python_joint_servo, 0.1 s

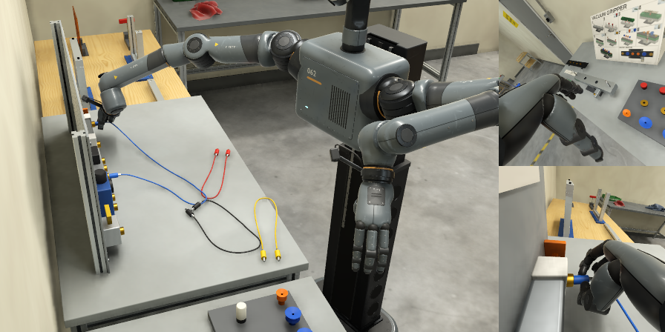R joints 56 72 -100 32 -105 55 -48, 479 -785 54, 29 -35 -89, -66 -75 7, 0, tips 13 35 106, 25 56 109, 6 45 63, -14 43 56. L joints 70 125 -67 122 -100 68 -112, 438 436 304, 0 0 -100, -71 -71 0, 96, tips 17 13 122, 29 -106 123, 6 -107 125, -18 -107 121. Torso joints 730. Base. Camera 1172 1005 1075, -51 -66 -54, -80 60 2
right.servo_j([0.977, 1.250, -1.737, 0.551, -1.835, 0.957, -0.834])
right.gripper.move(0.000)
right.move_thumb(0.013, 0.035, 0.106)
right.move_index(0.025, 0.056, 0.109)
right.move_middle(0.006, 0.045, 0.063)
right.move_ring(-0.014, 0.043, 0.056)
left.servo_j([1.213, 2.186, -1.177, 2.130, -1.752, 1.186, -1.962])
left.gripper.move(0.096)
left.move_thumb(0.017, 0.013, 0.122)
left.move_index(0.029, -0.106, 0.123)
left.move_middle(0.006, -0.107, 0.125)
left.move_ring(-0.018, -0.107, 0.121)
torso.move(0.730)
base.move(0.000, 0.000, 0.000)

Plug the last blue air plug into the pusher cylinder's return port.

right.servo_j([0.983, 1.263, -1.742, 0.582, -1.843, 0.956, -0.817])
right.move_thumb(0.021, 0.053, 0.096)
right.move_index(0.024, 0.037, 0.096)
right.move_ring(-0.013, 0.043, 0.057)
left.servo_j([1.212, 2.178, -1.177, 2.124, -1.755, 1.188, -1.962])
base.move(0.000, 0.000, 0.002)
